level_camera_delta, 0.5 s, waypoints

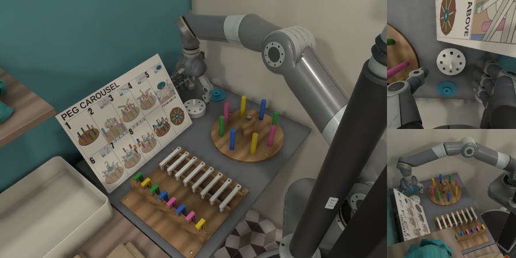R -31 762 956, 0 100 0, -76 0 65, 107, tips 0 -66 176, 30 64 178, 0 64 178, -30 64 178. Base. Camera 847, -3 71 70, 100 4 0

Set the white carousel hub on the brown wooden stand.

R500568499500500500501t500500500i500500500m500500500r500500500 B500500500
